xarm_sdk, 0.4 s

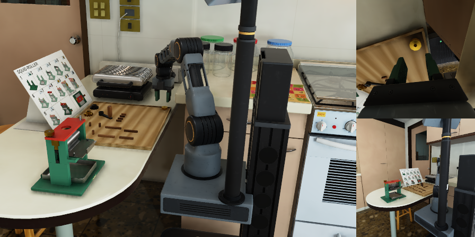R 308 -439 837, 0 1 -100, -100 9 0, 44. Base. Camera -53 1248 1436, 15 -91 -38, -98 -18 2
arm.set_servo_cartesian([307.8, -439.1, 836.6, -180.0, 0.8, -95.2])
arm.set_gripper_position(399)
base.move(0.0, 0.0, 0.0)

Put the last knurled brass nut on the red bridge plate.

arm.set_servo_cartesian([303.0, -460.2, 829.4, -180.0, 0.2, -91.0])
